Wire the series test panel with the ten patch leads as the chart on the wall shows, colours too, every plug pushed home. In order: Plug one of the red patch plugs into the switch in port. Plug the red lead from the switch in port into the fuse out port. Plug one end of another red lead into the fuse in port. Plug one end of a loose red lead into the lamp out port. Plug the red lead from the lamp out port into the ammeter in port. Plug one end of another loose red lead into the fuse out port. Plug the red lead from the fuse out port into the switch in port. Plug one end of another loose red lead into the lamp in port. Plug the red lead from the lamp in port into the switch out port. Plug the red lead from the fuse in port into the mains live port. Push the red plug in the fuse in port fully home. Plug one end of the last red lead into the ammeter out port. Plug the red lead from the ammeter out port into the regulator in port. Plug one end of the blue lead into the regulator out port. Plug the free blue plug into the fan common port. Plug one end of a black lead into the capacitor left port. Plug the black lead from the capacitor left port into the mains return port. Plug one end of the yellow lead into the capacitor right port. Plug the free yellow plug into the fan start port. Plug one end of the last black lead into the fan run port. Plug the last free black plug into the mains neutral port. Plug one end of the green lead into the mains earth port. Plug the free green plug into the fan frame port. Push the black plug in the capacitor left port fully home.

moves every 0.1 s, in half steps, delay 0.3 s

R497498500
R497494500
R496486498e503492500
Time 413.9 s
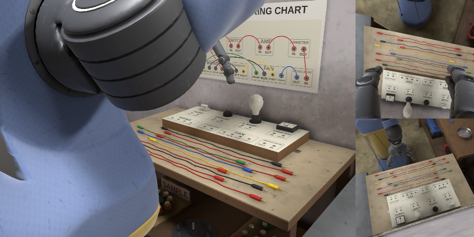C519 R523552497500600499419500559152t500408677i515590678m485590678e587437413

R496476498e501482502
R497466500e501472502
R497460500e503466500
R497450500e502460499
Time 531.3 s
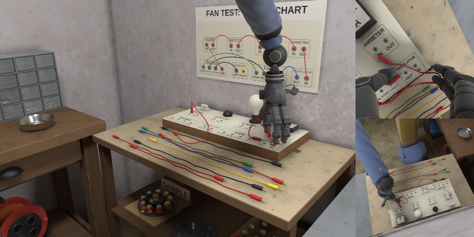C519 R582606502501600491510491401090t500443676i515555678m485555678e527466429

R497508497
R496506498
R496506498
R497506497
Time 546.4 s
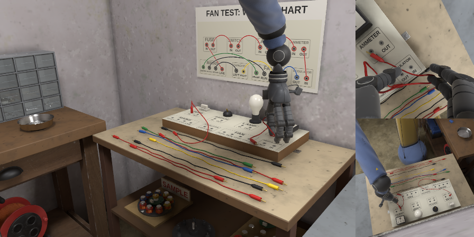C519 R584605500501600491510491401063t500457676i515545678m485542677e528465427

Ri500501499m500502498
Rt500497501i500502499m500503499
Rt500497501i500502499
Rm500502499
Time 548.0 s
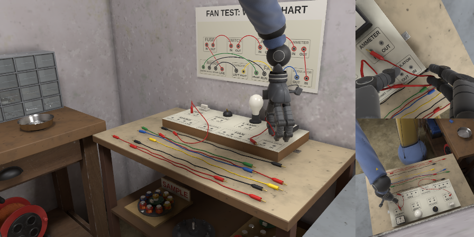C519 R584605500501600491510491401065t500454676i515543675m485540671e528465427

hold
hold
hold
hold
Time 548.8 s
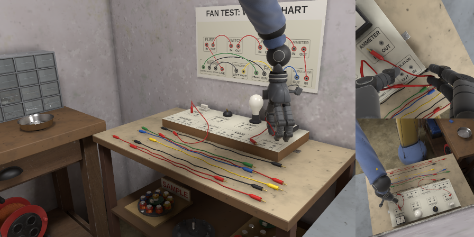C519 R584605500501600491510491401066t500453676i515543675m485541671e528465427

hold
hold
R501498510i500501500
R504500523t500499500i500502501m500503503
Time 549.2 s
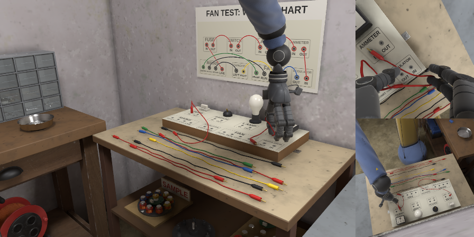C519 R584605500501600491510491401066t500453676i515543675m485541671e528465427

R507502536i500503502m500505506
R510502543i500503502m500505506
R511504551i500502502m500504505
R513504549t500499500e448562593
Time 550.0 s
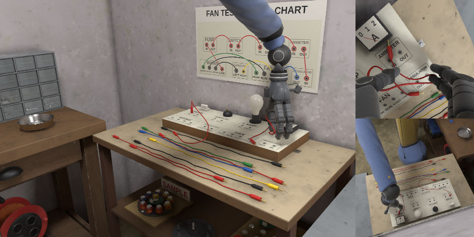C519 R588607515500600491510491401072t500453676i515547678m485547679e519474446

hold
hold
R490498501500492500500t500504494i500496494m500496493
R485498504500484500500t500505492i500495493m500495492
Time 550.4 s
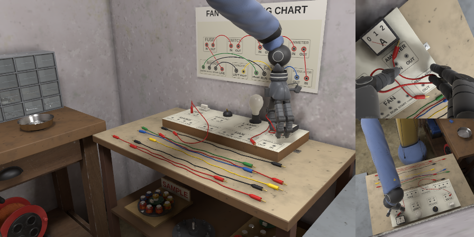C519 R590608518501600491510491401072t500452676i515547678m485547678e514479454

R482496507503478500500i500495493
R484496509503472500500t500505499i500497499m500497499
R482498510503468500500t500514497i500490498m500490498
R479496512504468502500t500520495i500485497m500485497
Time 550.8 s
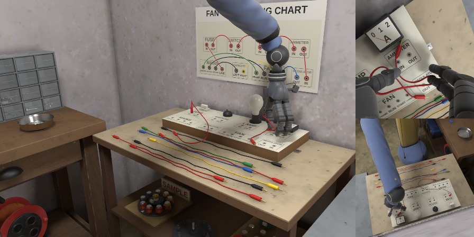C519 R589608520501600492518492402063t500457670i515542673m485542672e514478454

R482496513504466502500t500515495i500488497m500488497
R480496514503466503500t500505498i500495498m500495498e487514516
R480498514503466503500t500497500i500501499m500501499e487522516
R480498514504466502500t500493501i500504500m500504500e493516511
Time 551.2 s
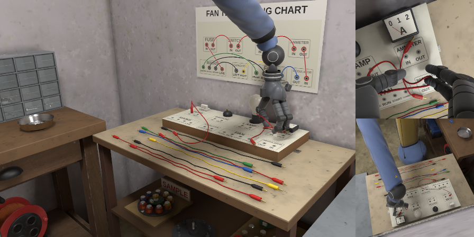C519 R585608523502600495545495411032t500474665i515529669m485529669e517473451

R482498513503468500500t500492501i500505500m500505500
R482496513503468500500t500493500i500505499m500505499
R483496514504468502500t500494499i500504498m500504498
R485494513504472502500m500504498
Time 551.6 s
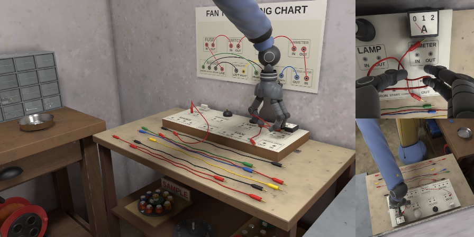C519 R582609527501600497567497426039t500470665i515531668m485531668e517472450

R490496506501484502500t500497498i500502497m500503497
hold
Rt500498499
R496494498502500499500
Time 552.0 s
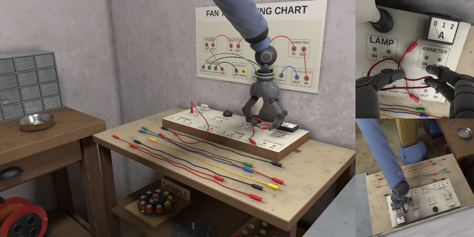C519 R579609530500600500580499440048t500465664i515535666m485535666e517471451

Ri500501500
R496496498500500500500m500501500
Rt500499500
hold
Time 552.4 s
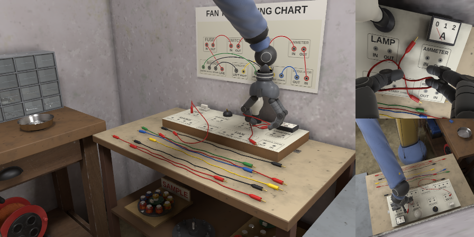C519 R579608530501600500580500441050t500463663i515536665m485536664e517470450

R495496497t500500499i500500499
R491496495500498500500t500502499i500498499m500498499
R487494490500496500500t500503499
R483496486500494500500t500502499i500498499
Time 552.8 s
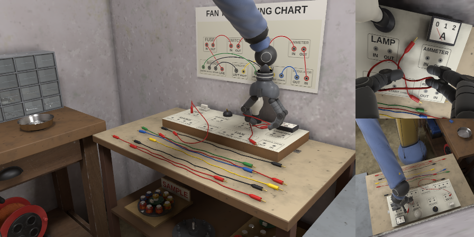C519 R579609530500600500580500440051t500463663i515536665m485536664e517470450

R477496482500492500500
R473496481500492500500
R475496482500492500500
R475496482500490500500t500499500i500501500
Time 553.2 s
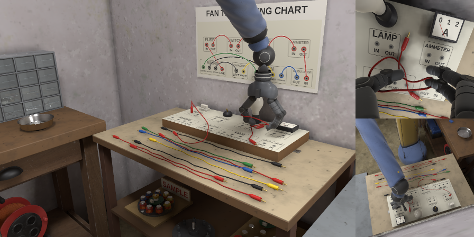C519 R577609527500600500583500444046t500465661i515534663m485534663e519469447

R476496484500490500500m500501500
R479496484t500498500
R483496489498496501500i500501499m500501499
R491496495
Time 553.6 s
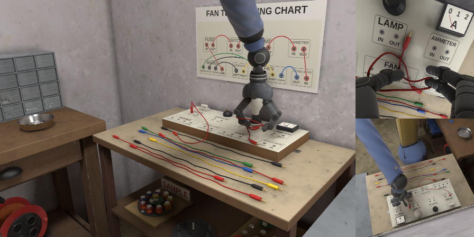C519 R572608524501600500586499450047t500465661i515534663m485534663e522465441

R494496500
Rt500500499m500500499
hold
hold
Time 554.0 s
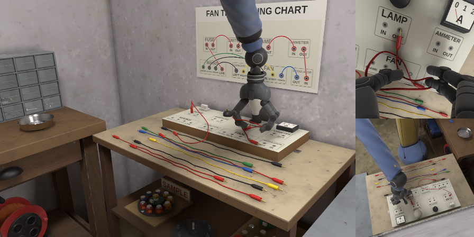C519 R569609522500600499588499452049t500464661i515535662m485535663e524463439

hold
hold
hold
hold
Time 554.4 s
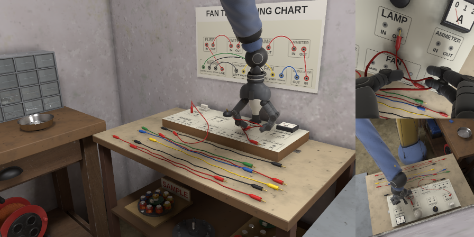C519 R569608522500600499588499452049t500464660i515535662m485535662e524463439

hold
hold
R492500491502494499500
R487506485503488500500t500500499m500501500
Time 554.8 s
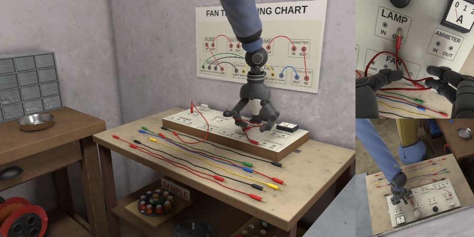C519 R569608522500600499588499452049t500464660i515535662m485535662e524463439

R485512479501486502500t500502499i500498499m500499499
R484516477500486500500t500505498i500496499m500496499
R486518480500488500500t500511496i500491497m500491497
R487518485500490500500t500515494i500487496m500487496
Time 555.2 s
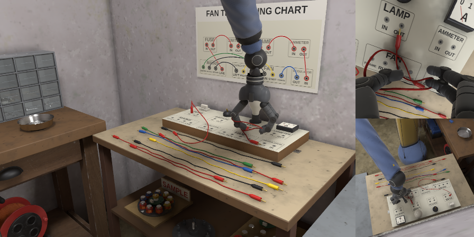C519 R568610520500600500590500457049t500464660i515535662m485535662e525463436

R492512491t500516494i500485494m500485494
R496506495t500509498i500491497m500491497
R496502498t500502502i500497500m500497500
R496498498t500497503i500502502m500501502
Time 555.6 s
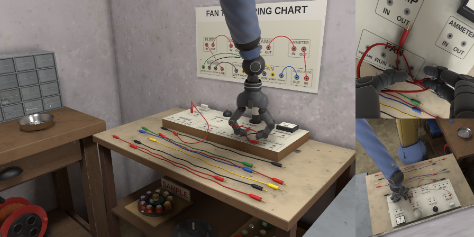C519 R565615516500600500594500465027t500476655i515525659m485525659e526464434

Rt500497503i500502502m500501502
Ri500500502
Rm500499501
Rt500500501
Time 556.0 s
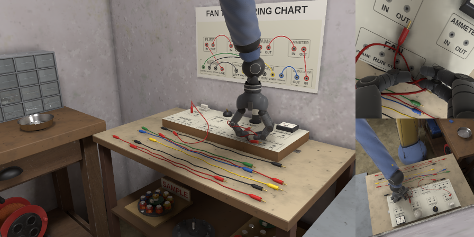C519 R566616516500600500594500465018t500480656i515520658m485520658e526464433

hold
Rm500500501
hold
hold
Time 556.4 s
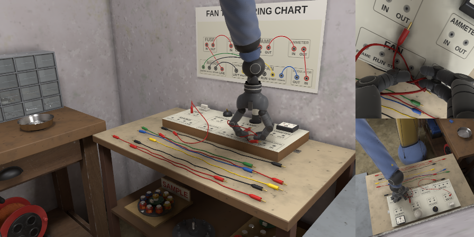C519 R565616516500600500594500465018t500479658i515520660m485520659e526464433

hold
R499500496500496500500
R501504492500492500500
R501504489499488498500
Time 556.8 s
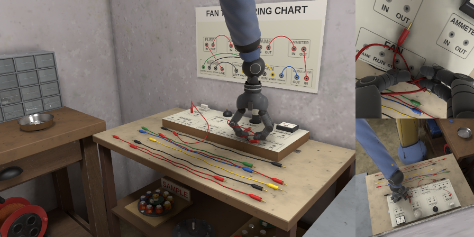C519 R565616516500600500594500465018t500479658i515520660m485520660e526464433

R501502486499484498500
R501500486500482500500
R500500484500482500500t500499501
R497500487500484500500
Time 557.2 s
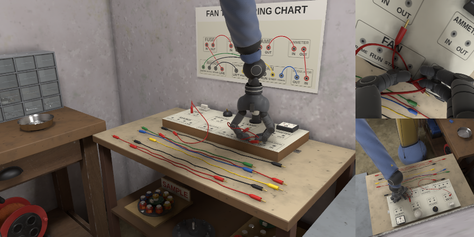C519 R566617514500600500596500474018t500480658i515520660m485520660e526464433

R497498490500486500500e496498511
R496498493e495498512
Re496506514
hold
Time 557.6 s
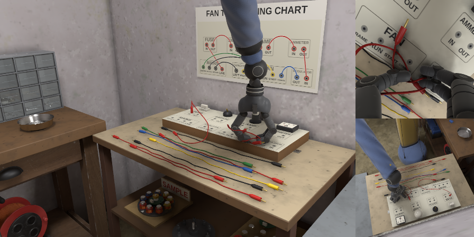C519 R566617511500600500599500485018t500480657i515520660m485520660e526463432

hold
hold
Rt500500501m500499500
Rt500502500i500498500m500497499
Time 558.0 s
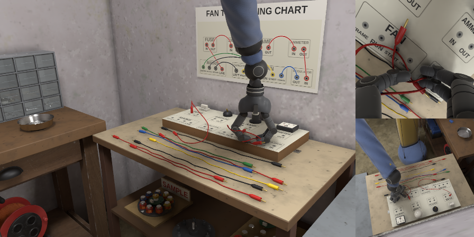C519 R566617511500600500599500487018t500480657i515520660m485520660e526461433

Rt500505499i500496499m500495498
Rt500506498i500495498m500494498
Rt500506498i500495498m500495498
Rm500496499
R497496500t500503499i500497499m500497499
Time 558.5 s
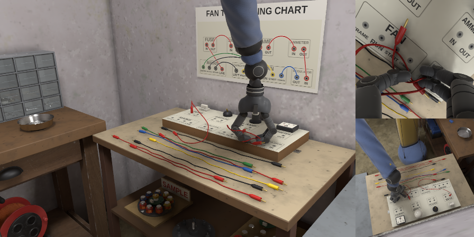C519 R566617511500600500599500487013t500482657i515518659m485517659e526461433

Rt500503500i500497500m500497500
Ri500497500m500497500
Rt500503500i500497500m500497500
Rt500503499i500497499m500496499
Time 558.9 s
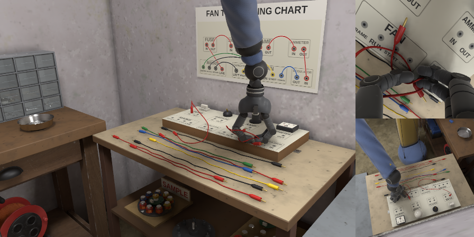C519 R567618511500600500599500487003t500487655i515513657m485513658e526461433

Rt500503499i500497500
Rt500502500
Rt500500501i500500501m500499500
Rt500499502i500501501m500500501
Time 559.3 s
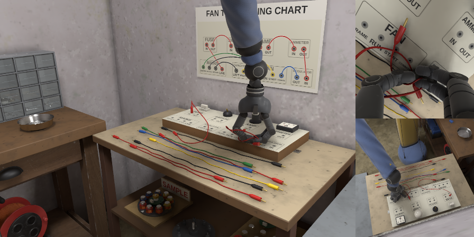C519 R566617511500600500599500487000t500490655i515510657m485510658e526461433

hold
Ri500500501
Rt500500501m500499500
hold
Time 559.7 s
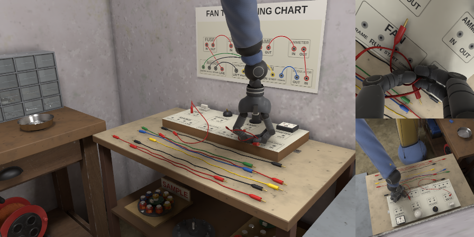C519 R566617511500600500599500487000t500491656i515509658m485510658e526461433

R497496500
R497492500i500499500
R497486500504500499500m500498500
R498482501509500498500t500501500
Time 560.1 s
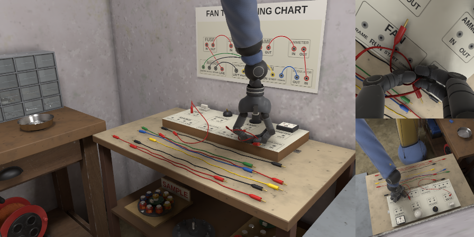C519 R566617511500600500599500487000t500491656i515509659m485510659e526461433

R498480504513500497500
R498478507516500497500i500499500
R498480504514500498500t500502500m500498499
R497488503i500498500
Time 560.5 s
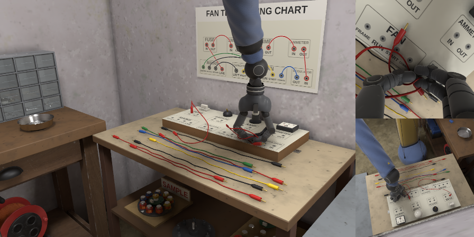C519 R567615511501600504599500487000t500491657i515508659m485509659e528458427

Rt500502499m500497499
Rt500502499i500498499
Rt500503499i500498499m500497499
R495496497500504500500t500500499i500500499m500500499
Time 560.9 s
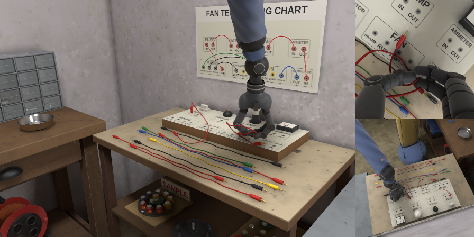C519 R567612513502599512599500487000t500492657i515508659m485508659e530457422

R494496492498510501500t500491501i500509501m500509501
R490496488497516500500t500482502i500517501m500518501
R486496486496522501500t500478503i500520501m500520501
R480498485495528504500t500480503i500515501m500518501
